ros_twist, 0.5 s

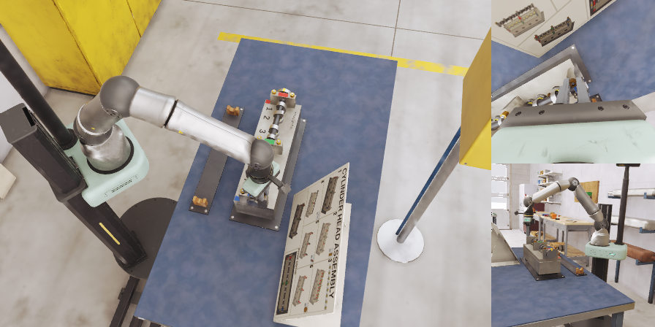R 357 -473 181, 0 -1 -100, -96 -29 0, 12. Base. Camera 64 -971 1347, 23 46 -86, 83 -55 -7

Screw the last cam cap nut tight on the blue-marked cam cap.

twist: {linear: {x: 0.001, y: 0.000, z: -0.001}, angular: {x: 0.00, y: -0.01, z: -1.32}}
gripper: {position: 0.000}
cmd_vel: {linear: {x: 0.000, y: 0.000}, angular: {z: 0.000}}
